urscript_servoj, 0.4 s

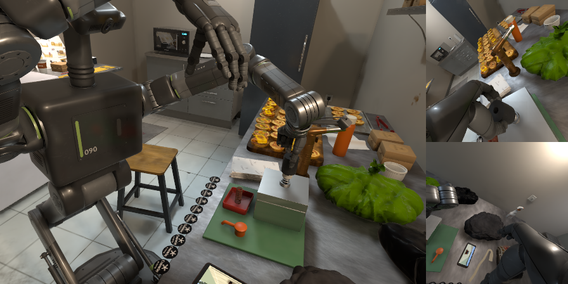R joints 139 5 -78 70 -87 104 -114, 435 45 501, 0 0 -100, 100 0 0, 96, tips 15 -12 123, 21 106 124, 4 106 125, -13 107 122, -28 104 102. L joints -53 145 51 77 99 -110 144, 513 362 218, 0 0 -100, 43 -90 0, 38, tips 15 -18 124, 24 -70 125, 6 -71 125, -10 -43 56, -22 -42 51. Torso joints 246. Base. Camera 716 -326 606, -53 71 -46, 78 62 7
servoj([2.4269, 0.0854, -1.3592, 1.2234, -1.5240, 1.8220, -1.9838]) # right
rq_move(0) # right
set_thumb([0.015, -0.012, 0.123]) # right
set_index([0.021, 0.106, 0.124]) # right
set_middle([0.004, 0.106, 0.125]) # right
set_ring([-0.013, 0.107, 0.122]) # right
set_little([-0.028, 0.104, 0.102]) # right
servoj([-0.9253, 2.5378, 0.8944, 1.3442, 1.7288, -1.9175, 2.5140]) # left
rq_move(155) # left
set_thumb([0.015, -0.018, 0.124]) # left
set_index([0.024, -0.070, 0.125]) # left
set_middle([0.006, -0.071, 0.125]) # left
set_ring([-0.010, -0.043, 0.056]) # left
set_little([-0.022, -0.042, 0.051]) # left
set_torso([0.246])
set_base([0.000, 0.000, 0.0000])

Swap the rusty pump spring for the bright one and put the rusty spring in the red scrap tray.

servoj([-0.9710, 2.5300, 0.8768, 1.3775, 1.7184, -1.8597, 2.5585]) # left
rq_move(196) # left
set_thumb([0.016, -0.035, 0.121]) # left
set_index([0.023, -0.062, 0.123]) # left
set_middle([0.006, -0.063, 0.123]) # left
set_little([-0.021, -0.042, 0.051]) # left
set_base([0.000, 0.000, -0.0001])
